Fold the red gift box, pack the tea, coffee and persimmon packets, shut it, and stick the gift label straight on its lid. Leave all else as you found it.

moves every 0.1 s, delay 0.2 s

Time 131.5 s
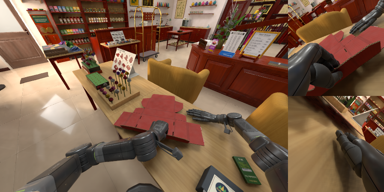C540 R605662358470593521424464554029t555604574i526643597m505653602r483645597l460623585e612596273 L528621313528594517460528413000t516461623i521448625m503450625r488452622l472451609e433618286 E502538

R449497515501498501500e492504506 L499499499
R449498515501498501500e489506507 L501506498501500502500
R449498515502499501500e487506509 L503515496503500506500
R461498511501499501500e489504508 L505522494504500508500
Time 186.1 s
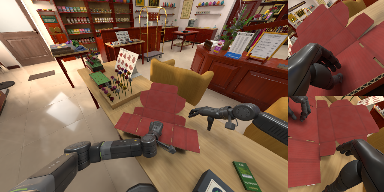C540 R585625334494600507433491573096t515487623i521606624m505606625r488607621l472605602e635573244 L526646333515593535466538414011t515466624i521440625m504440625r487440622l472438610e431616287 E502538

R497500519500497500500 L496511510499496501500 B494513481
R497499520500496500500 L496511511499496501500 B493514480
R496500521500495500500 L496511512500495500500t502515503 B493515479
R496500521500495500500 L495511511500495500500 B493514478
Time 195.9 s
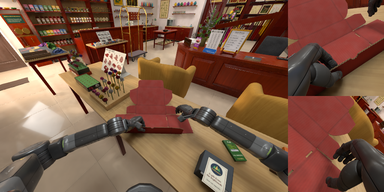C540 R563634348496598519484481597047t515516625i521577625m504578625r488578622l472580609e622594260 L502638331545589494475506403000t516460623i517447624m504450625r487453621l473451609e400605281 E502538

R517505443494495498500
R507506442492495498500 L499500500
R494507442490495497500 Lt494471485i501516493
R480507457490496497500
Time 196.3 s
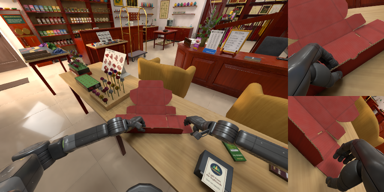C540 R571636326497599512476488596047t515516625i521577625m504578625r488578622l472580609e633581243 L501639331545589494475506403000t516460624i519447624m505450625r487453621l473451609e400604281 E502538

R467505483492499498500
R466503510495504499500
R477501529498511500500 Li499515493
R484500535499516500500e476532536
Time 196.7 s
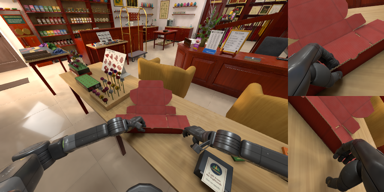C540 R563638313500600501473499596047t515516625i521577625m504578625r488578621l472580609e634580240 L501639331545589494475506403000t516460624i521447625m505450625r487453621l473451609e400605282 E502538

R483499533500520500500
R475499525500521499500 Lt493471485i497514494
R468499519500521499500
R463499511501516499500
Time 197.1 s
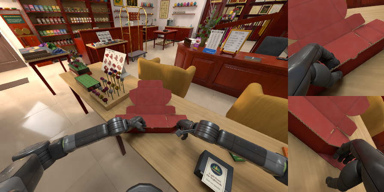C540 R556639325500600499495501600046t515516625i521577625m504578625r488578621l472580609e625593254 L501639331545589494475506403000t516460624i523447625m505450625r488454621l473451609e400605281 E502538

R461499503501509500500i501501500 Li500517492
R464499495
R470499489i501501501
R479500488
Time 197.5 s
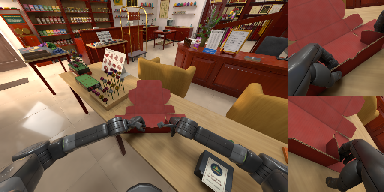C540 R543639328500600500514500599047t515516625i520578625m504578625r488578621l472580609e610605267 L502638331545589494475506403000t515460624i519447625m505450625r488454621l473451609e400604281 E502538

R490500493500500500500
R507500501500498500500i501497500e509493499
R529500511499493500500
R547499512500488500500i500497499m500499500
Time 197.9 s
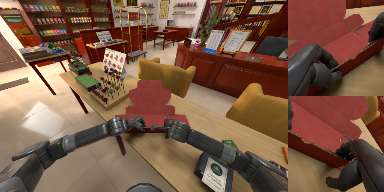C540 R536639326500600500514500599048t515516625i521579626m504579625r488578621l472580609e604609270 L502638331545589494475506403000t515460624i519447625m505450625r488454621l473451609e400604281 E502538

R554498505500484500500
R545493496502486502500i499500500 L500500498503500500500
R528483493506493506500 L500500494509500499500
R513476492509498510500 L499500490514500498500
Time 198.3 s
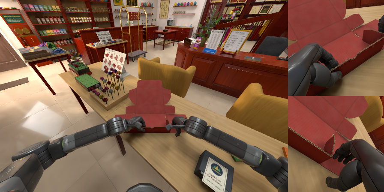C540 R553638328501600500497500600046t515516625i522576625m504578625r488578621l472580609e617600262 L502638331545589494475506403000t515460624i519447625m505450625r488454621l473451609e400604281 E502538

R507473492509500511500 L498499489516500498500
R505478493507501509500 L498498489516500498500
R502487496504501505500 L498498490516500498500i500517492r501503499
L499499492513500498500
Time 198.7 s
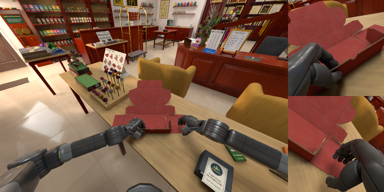C540 R558630326488599510494489599047t515516625i521577626m504578625r488578621l472580609e628590250 L501638328546588510475524406000t515460624i519447625m505450625r488454621l473451609e398608275 E502538

L499499496i498514494r501502499
Li494504498m500507496
Lt496468484r501507496l500501499
Lt499470485i498510495l501502499
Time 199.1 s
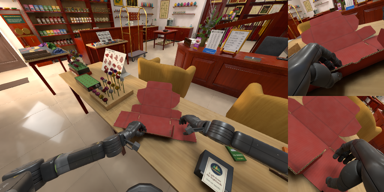C540 R559628325485598513495486599047t515516625i521577626m504578625r488578621l472580609e630587247 L501637326548585522476537410000t512462624i523449624m505449625r487450623l472450610e397613268 E502538

L499500500i498514494m501510495
hold
hold
L499501500t500471485l499500500
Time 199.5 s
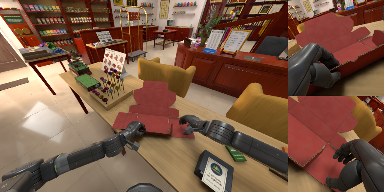C540 R559628325485598513495486599047t515516625i521577626m504578625r488578621l472580609e630587247 L501638326548585522476537410000t512460624i521447625m504449625r487451622l473452609e397613268 E502538

hold
hold
Lt501471486l501500500
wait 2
Re498506497
Re494516494 Lt502471485r502507496
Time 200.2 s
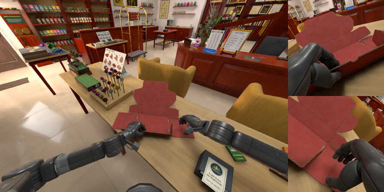C540 R559628325486598513495486599047t515516625i521577626m504578625r488578621l472580609e630587247 L501638326548585522476537410000t512460624i521447625m504449625r487451622l473451609e397613268 E502538

Re491525491
Re488529491
Re485531491
Re482533491
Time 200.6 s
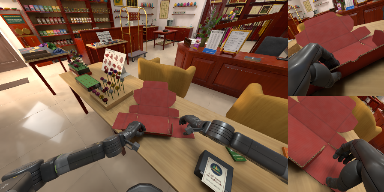C540 R559628326485598513495486599047t515516625i521577626m504578625r488578621l472580609e628593245 L501638326549585522476537410000t512460624i521447625m504449625r487451622l473451609e397613268 E502538

Re479534491 Lt503471486
Re478532492
hold
hold
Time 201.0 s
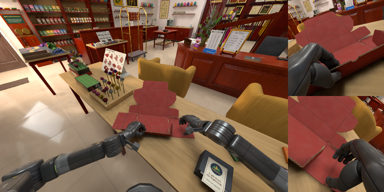C540 R559628325485598513495486599047t515516625i521577626m504578625r488578621l472580609e622605242 L501638326549585522476537410000t513460624i521447625m504449625r487451622l473452609e397613268 E502538

hold
hold
R499499502 L499499502500500500500 B499499500
R498499503 L497499504t504471485 B497498501
R496499505 L496499506 B494496501
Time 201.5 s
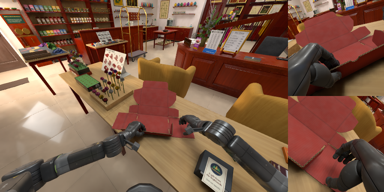C540 R559628326485598513495486599047t515516625i521577626m504578625r488578621l472580609e618610241 L501638326549585522476537410000t513460624i521447625m504449625r487451622l473452609e397613268 E502538

R495499506 L495499507 B492494501
R494499508 L495499508e496493505 B491493501
R494499510 L494499510 B490492502
R493500512 L492500513500500500500 B489491502
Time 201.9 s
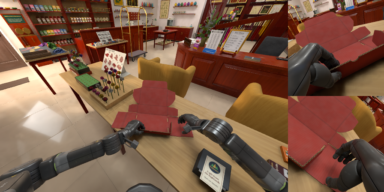C540 R557628328486598513495486599047t515516625i521577626m504578625r488578621l472580609e617611243 L500638329549584522476538411000t513460623i521447625m504449625r487451622l473452609e396612268 E502538

R491499512500501500500 L491499514 B488491502
R492499512 L492499514500501500500t505471486i498514493 B487491502
R491499513 L492499514 B487490502
R492499512 L492499513 B487490502
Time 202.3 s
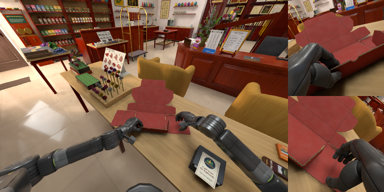C540 R554628332486598513496487599047t515516625i521577626m504578625r488578621l472580609e613613248 L497638334549584522476538411000t513460623i521447625m504449625r487451621l473452609e394609270 E502538

R492499512 L492500512i501516493 B488491502
R493499511 L493499512 B489492502
R493500510 L493500511 B490492502
R495499508500501500500 L494499509i497512494r501505498 B491493501
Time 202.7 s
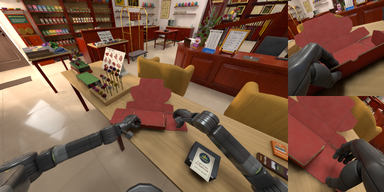C540 R551628337486598513496487599047t515516625i521577626m504578625r488578621l472580609e609615254 L494638339549584522475538411000t515460624i522447625m504449625r487452621l473452609e392606272 E502538

R496499506 L495499507 B493495501
R497499504 L497499504 B496497501
L498500502 B498498501
hold
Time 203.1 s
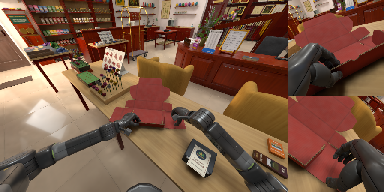C540 R550628340486598513497487599047t515516625i521577626m504578625r488578621l472580609e606615257 L492638343549584522475538411000t516461624i523447625m504450625r487452621l473452609e392605273 E502538

Li497513494r502506497
hold
hold
R508499509505494500500t500495500i500506500m500505500r500505500l500503500 L500500504493500501500i499515493
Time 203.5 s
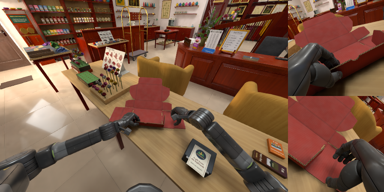C540 R549628341486598513497487599047t515516625i521577626m504578625r488578621l472580609e606616257 L492638343549584522475538411000t516460624i521447625m504450625r487452621l473452609e392604273 E502538

R517499519511488500500t500489500i500511500m500511500r500511500l501508500 L501501508485500502500
R523500526514484500500t500484500i500516500m500516500r500516500l501511499 L502501512481500502500
R524500526514483500500t500486500i500513500m500514500r500513500l500510498 L502502510481500502500
R523500526514483500500m500508500 L500502506487500502500
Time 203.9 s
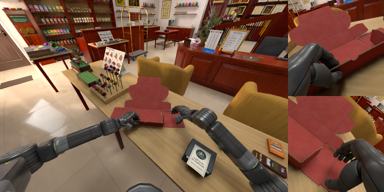C540 R553628346484597520487478597061t515509625i521585626m504585625r488586622l473586609e609614255 L492639345548587511474526407000t516460624i521447625m504450625r488453621l473452609e393601277 E502538

R523499526515484500500l500504499
R522499526515484500500
R520499526515484501500l500502499
R515500527514485503500l500502499
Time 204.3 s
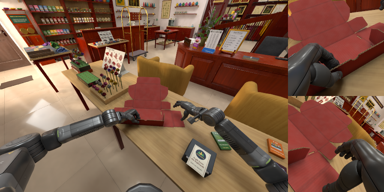C540 R561628356479592533466461586083t515497625i521596626m504596625r488596622l473595607e616608252 L492639346546589499473512404000t516460624i521447625m504450625r488453621l473452609e394595284 E502538

R509501529513486505500
R501502530512486507500l499503499
R496502532512486509500
R492502532512485510500
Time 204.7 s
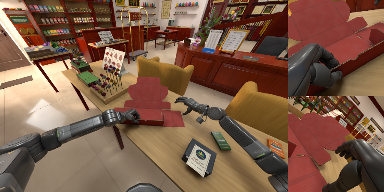C540 R567629368467584543452446569083t515497625i521596626m504596625r488596622l473595607e618603256 L492639346546589499473512404000t516460624i521447625m504450625r488453621l473452609e394595284 E502538

R491503532512485510500
R489507529511487509500
R488513525508489507500 Lt501471485r501504498
R485517519505493504500
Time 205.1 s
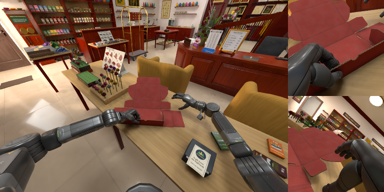C540 R564629380447571547449429549083t515497625i521596626m504596625r488596622l472597606e602611269 L492639346546589499473512404000t516460624i521447625m504450625r488453621l473452609e394595284 E502538

R482518512503496502500
R481516507
R480508505
R481498504
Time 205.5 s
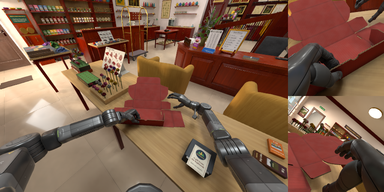C540 R557636387439564547449423539083t515497625i521596626m504596625r488596622l472597606e588606284 L492638346546589498473512404000t516460624i521447625m504450625r488453621l473452609e395595284 E502538

R483487501
R486481496500501499500
R486477491499502499500
R480478487498503498500
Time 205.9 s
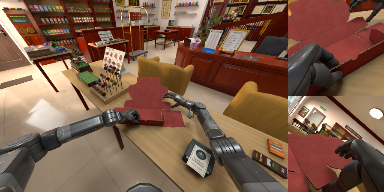C540 R550634389439564547449423539083t515497625i521596626m504596625r488596622l472597606e584607286 L492638346546589499473512404000t516460624i521447625m504450625r488453621l473452609e395595284 E502538

R472481485497506497500e517511478 L499503499
R464488488496509495500e516507483
R459495493494511494500
R458503501494511494500
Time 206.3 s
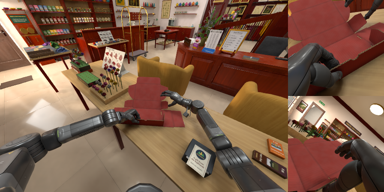C540 R541627384445568548449427545083t515497625i521596626m504596625r488596622l472597606e590613278 L492639346546589499473512404000t516460624i521447625m504450625r488453621l473452609e395595284 E502538

R462508507495510495500t501501500
R470513511496508496500
R478515512497506497500
R486515512498505498500
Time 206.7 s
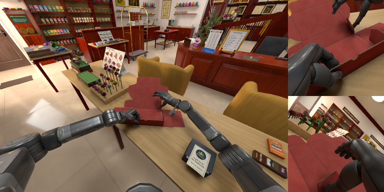C540 R527629386457576549450435557083t514497624i521596626m504596625r488596622l472597606e592611278 L492638346546589499473512404000t516460624i521447625m504450625r488453621l473452609e395595284 E502538

R490516511498504499500
R494512509
hold
R506493495501499500500
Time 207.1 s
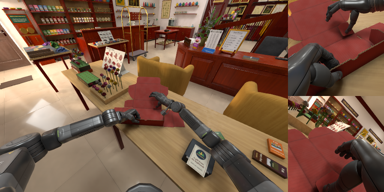C540 R521636390462579549452438562083t515498624i521596626m504596625r488596622l472597606e586610282 L492638346546589499473512404000t516460624i521447625m504450625r488453621l473452609e395595284 E502538

R518476483502496502500
R534470478503496502500
R546475480502497502500 Lt500472486m500509495
R546485480499500500500e539489480
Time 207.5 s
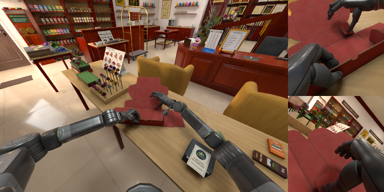C540 R525631387460577549451437560083t515498624i521596626m504596625r488596622l472597606e588610281 L492638346546589498473512404000t516460624i521447625m504450625r488453621l473452609e395595284 E502538

R535489476494503497500e537486481
R522490469489507494500e531489480 Li499514494m502508496
R514490465486509492500e522496481
R511489464485511491500
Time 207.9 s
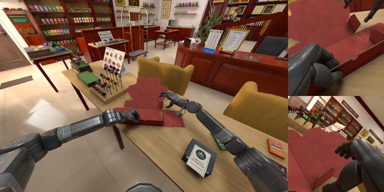C540 R541626379462580547451440563083t515498624i521596626m504596625r488596622l472597606e603607273 L492639346546589498473512404000t515460624i521447625m503450625r488453621l473452609e394595284 E502538

R511489464485511491500 Lm500509495
R510489465486511492500
R510490464485511491500
R504492463486512494500 Lm502507496r501503498
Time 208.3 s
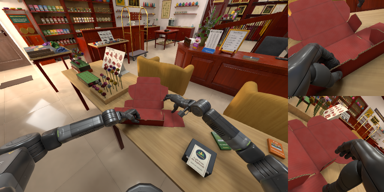C540 R546622364478591535456459580083t515498624i521596626m504596625r488596622l472597606e610605266 L492638346546589498473512404000t516460624i522447625m503450625r488453621l473452609e395595284 E502538

R492493462488512499500
R478498463491512505500
R465502469496511511500 Lm501509495
R456506475501510516500
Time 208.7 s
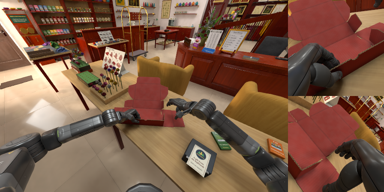C540 R546620349487597522468475591083t515498624i521596626m504596625r488596622l472597606e613604264 L492638346546589498473512404000t516460624i522447625m504450625r488452621l473452609e395595284 E502538

R453506478503509518500
R454506479503509518500
R454506478503509517500
R462506482503507514500
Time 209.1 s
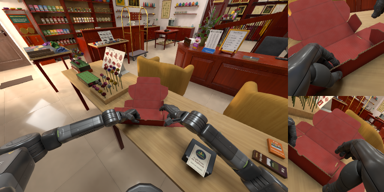C540 R529621340470592525487470594083t515498624i521596626m504596625r488596622l472597606e605615260 L492638346546589498473512404000t516460624i522447625m502450625r488452621l473452609e395595284 E502538

R479502490502504508500 Lt499472486r500502499
hold
R500500500
hold
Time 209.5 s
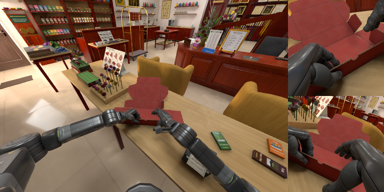C540 R517623334458585531500465594083t515498624i521596626m504596625r488596622l472597606e593626253 L492638346546589499473512404000t516460624i522447625m502450625r488452621l473452609e395595284 E502538

Rt500502500m500498500r500498500l500498501
Rt500507500i500494500m500492500r500492500l500493503
Rt500511500i500490500m500488500r500488500l500489503
Rt500511500i500490500m500488500r500488500l500489502
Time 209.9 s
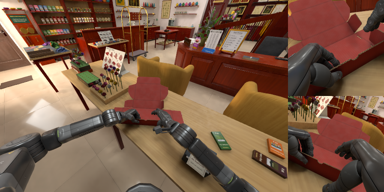C540 R517623334458585531500466594081t515499625i521595626m504595625r488595622l472596607e593626253 L492638346546589499473512404000t516460624i522447625m502450625r488452621l473452609e395595284 E502538

Rt500511500i500491500m500488500r500488500l500489500
Rt499510500i500490500m500488500r500488500l500489500
Rt499510500i500490500m500488500r500488500l500489500
R500499500t500509500i500489500m500494500r500495500l500495500
